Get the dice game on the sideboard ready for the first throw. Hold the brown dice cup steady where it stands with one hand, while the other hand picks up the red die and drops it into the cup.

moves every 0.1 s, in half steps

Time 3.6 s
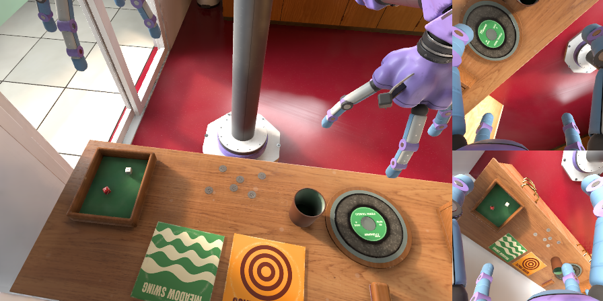C556 R437579379500600500599500489195t500390679i609500679m500609679r391500679 L581612340500600499401500512195t500610679i610500679m500390679r390500679

Rt500501500i499500500m500499500r501500500 Lt500499500i499500500m500501500r501500500
R500504496501502498500t500512500i488500500m500488500r512500500 Lt500495500i495500500m500505500r505500500
R501510487500504494500 L501502498499502502500i495500500m500505500r505500500
R502522473501506487500t500510499i490500499m500490499r510500499 L500504494497506503500t500496500i495500500m500505500r505500500
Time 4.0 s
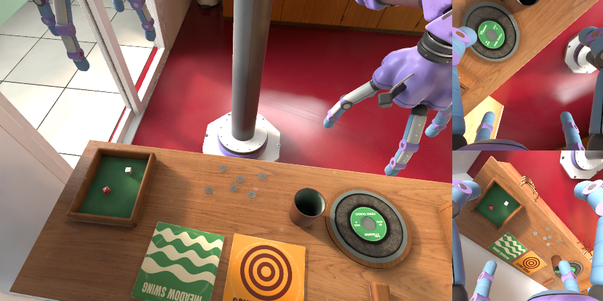C556 R437581377503600500599497487176t500402679i598500679m500598679r402500679 L581612340499600499401499513190t500605679i605500679m500395679r395500679

R501536460501510481500t500506499i490500499m500490499r510500499 L501506492493510506500t500497500i495500500m500505500r505500500
R499546448499514476500t500505500i489500500m500489500r511500500 L500510489491512507500t500497500i496500500m500504500r504500500
R499552444497516471500t500505500i488500500m500488500r512500500 L500512489490514509500t500497500
R500556442495516468500t500507500i487500500m500487500r513500500 L498512488490516509500t500501500i499500500m500501500r501500500
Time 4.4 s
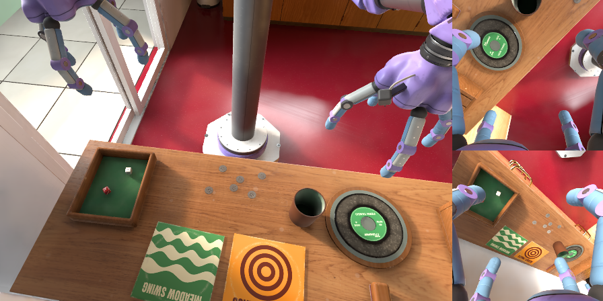C556 R437591366522598498595478478155t500409679i584500679m500584679r416500679 L581614338493600493403495522181t500601679i600500679m500400679r400500679

R499556444494518465500t500508500i488500500m500488500r512500500 L501512487490516509500t500494502i489500502m500511502r511500502
R498556445494518467500t500509500i488500500m500488500r512500500 L501512487490516509500t500499500i499500500m500501500r501500500
R500556446494518467500t500509500i488500500m500488500r512500500 L498512488488516508500t500493501i491500502m500509502r509500502
R500554446493518469500t500509500i488500500m500488500r512500500 L498512488488516508500t500502499i505500499m500495499r495500499
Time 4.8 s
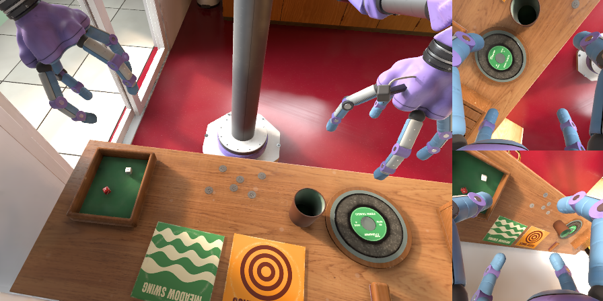C556 R437602355544589491583455467128t500421679i569500679m500569679r431500679 L581616335486598486407492535170t500596680i593500681m500407681r407500681

R500554446493520469500t500509500i488500500m500488500r512500500 L497514490489514506500t500502499
R499554448491520468500t500509500i488500500m500488500r512500500 L495514491487514506500
R498554452490522470500t500511500i488500500m500488500r512500500 L495512491487516506500i503500499m500497499r497500499
R496552455490524472500t500512500i488500500m500488500r512500500 L497512492487516506500
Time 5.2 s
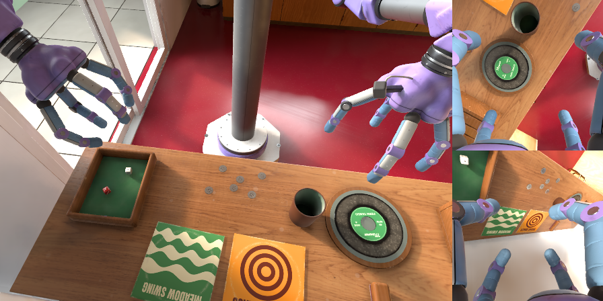C556 R437612346559578480568439460105t500432679i556500679m500556679r444500679 L580619333481596481411491544179t500599679i599500679m500401679r401500679

R495552457490524472500t500512500i489500500m500489500r511500500 L496512490485514505500
R494548461489526474500t500512500i495500500m500495500r505500500 L495514491485514505500
R493546463490528477500t500512500i496500500m500496500r504500500 L495514491485514505500
R494542467489528478500i499500500m500499500r501500500 L497514492487514506500
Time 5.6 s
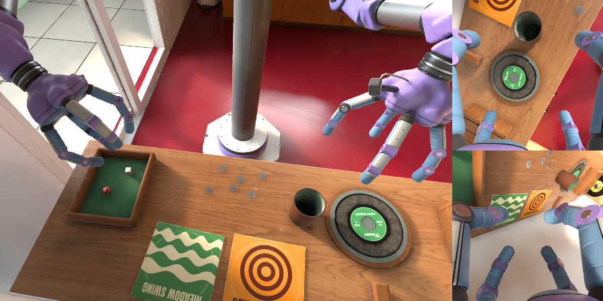C556 R436623336568562461544423454077t500450679i546500679m500546679r454500679 L578622330474593472417494556180t500600679i600500679m500400679r400500679

R497542471489530478500t500505499i488500497m500488497r512500497 L494514493487514506500
R495540474490530483500i497500499m500497499r503500499 L494512493486512503500
R494538476493532484500t500511497i484500495m500484495r516500495 L492514493486512503500
R495536481493532484500t500499500i503500501m500503501r497500501 L492512493485514505500
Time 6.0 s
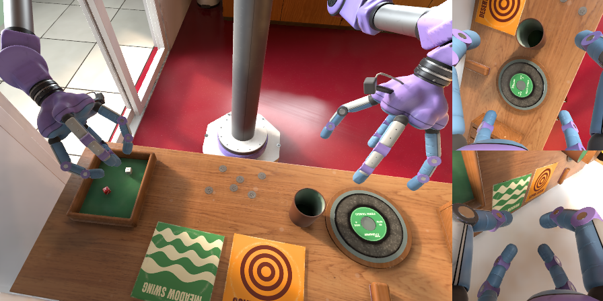C556 R435631330565550443523416451057t500458677i535500676m500535676r465500676 L576624329468589466423497564180t500600679i600500679m500400679r400500679

R496534483494534487500t500499501i507500502m500507502r493500502 L493514495485514505500
R495534485496536490500t500497502 L493512495483514504500
R494532489497538490500 L491514494484514502500
R495530491499538491500 L492514493484512502500
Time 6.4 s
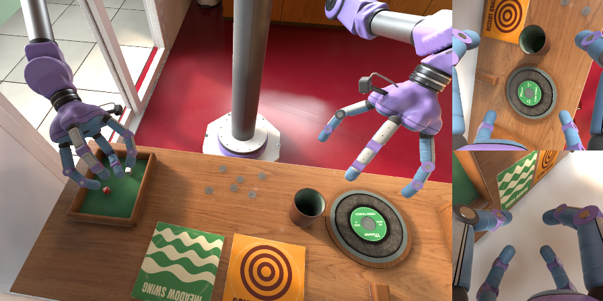C556 R433638327552544427503413450070t500455679i545500679m500545679r455500679 L575627327463584460431503572180t500600679i600500679m500400679r400500679

R497526492500538494500 L491516494484512502500
R498524495502536494500 L491514494484512502500
R499518497502532494500 L493512495486510503500
R499512497502528494500 L493510495488510504500
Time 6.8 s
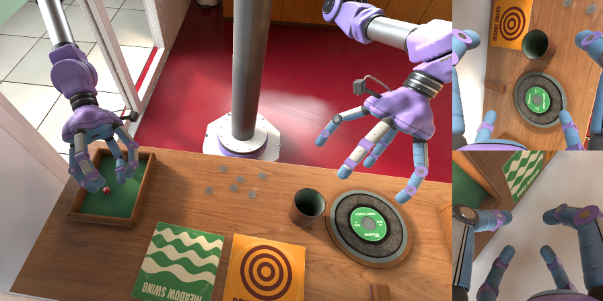C556 R431642326537543417488414450070t500455679i545500679m500545679r455500679 L573629326458579455436510576180t500600679i600500679m500400679r400500679

R496508499504528495500 L493510497488510502500
R494512500508530497500 L491512496487510501500
R493514502512534496500 L491514496484512502500
R490514503515534495500 L491514496482512502500
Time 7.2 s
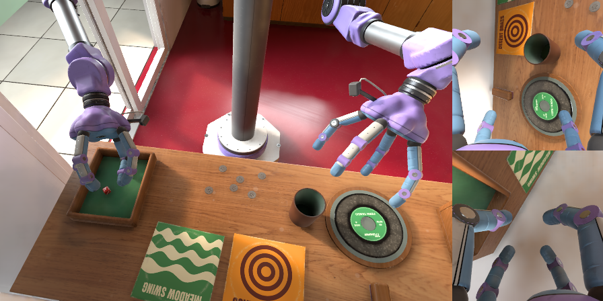C556 R429645326517548414472418449070t500455679i545500679m500545679r455500679 L571632325452573451443518580180t500600679i600500679m500400679r400500679

R488512504517532496500 L491516496482510502500
R487512506521530495500 L489514496482510502500
R487512506526530495500 L489514496482512502500
R487510506526526493500 L488514497482512502500
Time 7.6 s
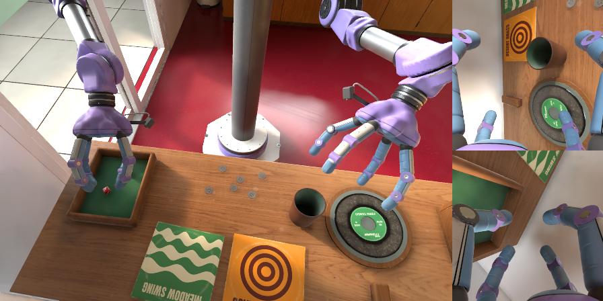C556 R426648327501561421457429445070t500455679i545500679m500545679r455500679 L568634324448566446450528582180t500600679i600500679m500400679r400500679

R487510506528524494500 L490514498482510502500
R485508505530522495500 L490514498482510502500
R488508504531520493500 L491514496482510502500
R486510503531520493500 L488516497482510502500
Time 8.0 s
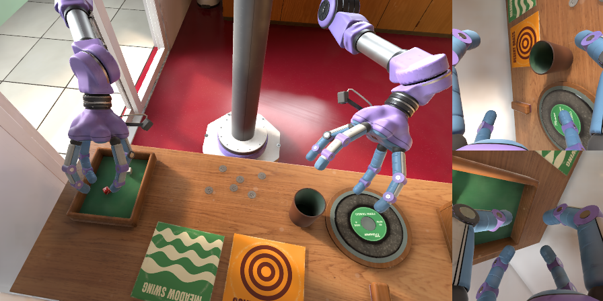C556 R423650328494575434446442439070t500455679i545500679m500545679r455500679 L566637323443559442455537582180t500600679i600500679m500400679r400500679

R486510503533520492500 L488516497480510501500
R487510501533518492500 L490514498480510501500
R487508501533516494500 L490514498482510502500
R486510503533516494500 L490516498482510502500
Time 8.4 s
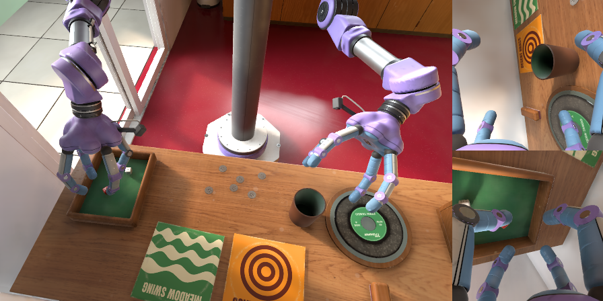C556 R420653330493590457434463435070t500455679i545500679m500545679r455500679 L563640323438549439462549579180t500600679i600500679m500400679r400500679

R487510501535516492500 L490514498482510502500
R487510501535516492500 L490514498482510502500
R487508501535516492500 L490514498480510501500
R486510503533516494500 L490514498481510499500
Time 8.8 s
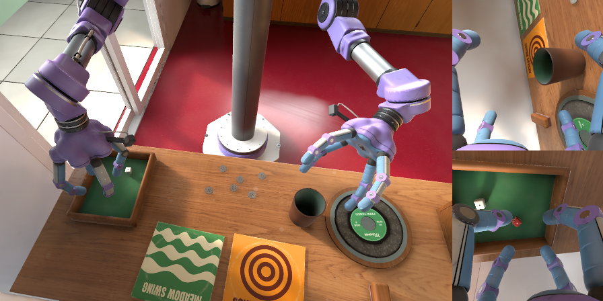C556 R417655332496598481425485436070t500455679i545500679m500545679r455500679 L561643322433541438468559574180t500600679i600500679m500400679r400500679

R488510502530514495500 L490514498483508500500
R488508502526512495500 L493512497487506501500
R490506503521510495500 L494508500491506501500
R495504502513506499500 L496504500494504500500
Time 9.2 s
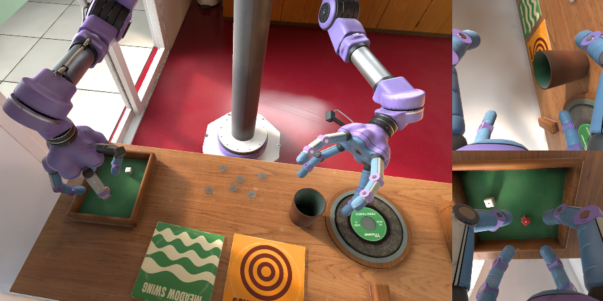C556 R416657333500600498420499440070t500455679i545500679m500545679r455500679 L559645322430535438471566570180t500600679i600500679m500400679r400500679

R497502501506502500500 L498502499496502500500
hold
L500500500
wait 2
R500504500t500505500i496500500m500496500r504500500 L496502499t500488500i489500500m500511500r511500500
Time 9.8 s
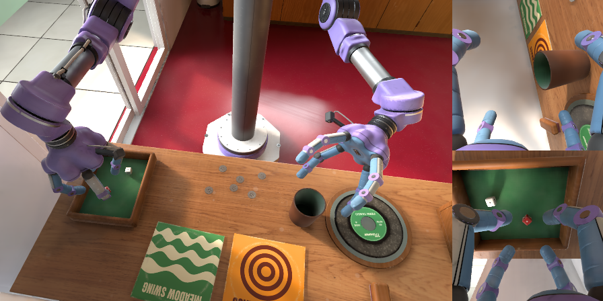C556 R415657333500600500420500440070t500455679i545500679m500545679r455500679 L559645322430534438471566569180t500600679i600500679m500400679r400500679

R500508500 L493506495t500486500i488500500m500512500r512500500
R498514499t500505500i496500500m500496500r504500500 L488512491i488500500m500512500r512500500
R498518499t500505500i496500500m500496500r504500500 L485518488t500496500i488500500m500512500r512500500
R499524502t500505500i496500500m500496500r504500500 L483524484t500498500i488500500m500512500r512500500
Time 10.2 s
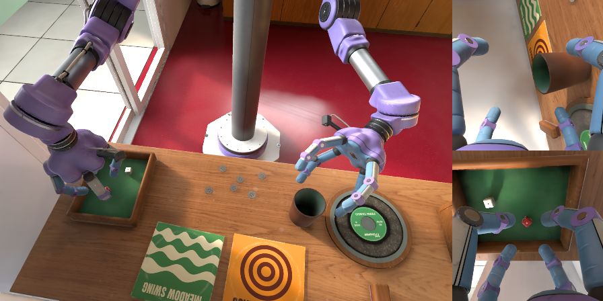C556 R415660333500600500420500440059t500461679i540500679m500540679r460500679 L557647320429534438471566569151t500586679i585500679m500415679r415500679

R499528502t500505500i496500500m500496500r504500500 L480526481t500496500i488500500m500512500r512500500
R497528501t500505500i496500500m500496500r504500500 L478524480t500493500i488500500m500512500r512500500
R497528501t500505500i496500500m500496500r504500500 L477522482t500491500i488500500m500512500r512500500
R500526500t500505500i495500500m500495500r505500500 L479518483t500491500i488500500m500512500r512500500
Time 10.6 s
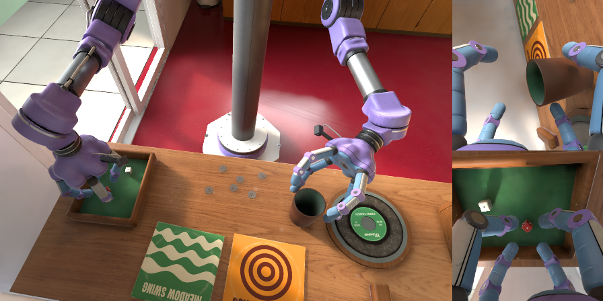C556 R415666333500600500420500441048t500468679i535500679m500536679r464500679 L552652316429534438471567569128t500578679i569500679m500431679r431500679

R500526500t500505500i495500500m500495500r505500500 L482514486t500491500i489500500m500511500r511500500
R500524500t500505500i495500500m500495500r505500500 L489508489t500488500i495500500m500505500r505500500
R500520500t500505500i495500500m500495500r505500500 L494504493t500488500i496500500m500504500r504500500
R500512500500500500500t500505500i495500500m500495500r505500500 L499502497t500498500i498500500m500502500r502500500
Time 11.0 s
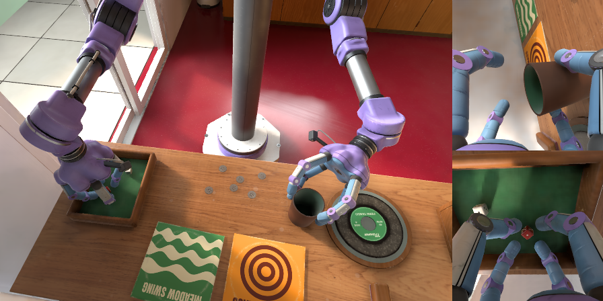C556 R415671333500600500420500440035t500475679i530500679m500530679r470500679 L549654314430534438471566569106t500565679i560500679m500440679r439500679

R500506500t500505500i495500500m500495500r505500500 L500504500t500500499i493500499m500507499r508500499
R500502500t500505500i495500500m500495500r505500500 Lt500496499i489500498m500511498r514501498
R500502500t500505500i495500500m500495500r505500500 Lt500492499i487500497m500513497r514501497
Rt500505500i495500500m500495500r505500500 L500502500t500492499
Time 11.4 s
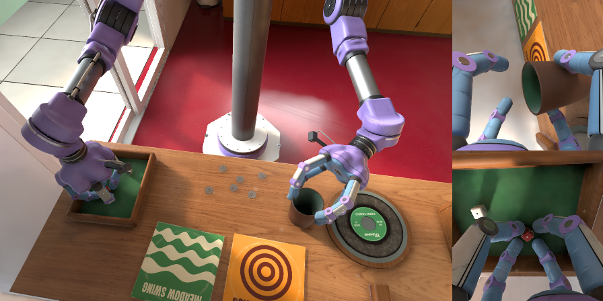C556 R415672333500600500420500440023t500481679i524500679m500524679r476500679 L549655314430534438471566569095t500565679i550500677m500450677r446497678

R500502500t500505500i495500500m500495500r505500500 L500502500t500487498i491500498m500509498r513505497
Rt500505500i495500500m500495500r505500500 L500502500t500490498r511508498
Rt500505500i494500500m500494500r506500500 L500502500t500493499i500500501m500500501r508509499
Rt500501500i494500500m500499500r506500500 L500502500t500495500i505500502m500495502r505509500
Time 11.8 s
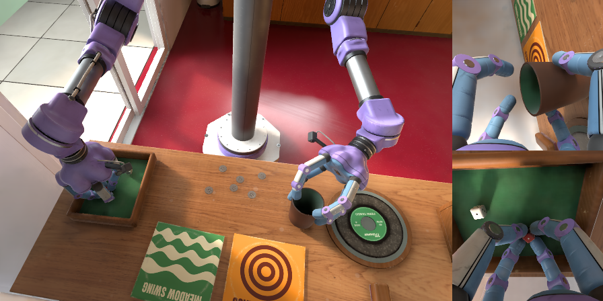C556 R415672333500600500420500440013t500486680i518500679m500519680r482500679 L549655314430534438471566569085t500562678i542500676m500458676r447495678

Rt500500499i494500499r506500499 L500504500t500497500i506500502m500494502r504508500
Rt500503499i498500499m500495498r503500499 Li506500502m500494502r503507500
Rt500507497i493500496m500490496r507500496 Lt500498500
Rt500510495i488500493m500485493r513500492 Lt500499500i504500501m500496501r503506499
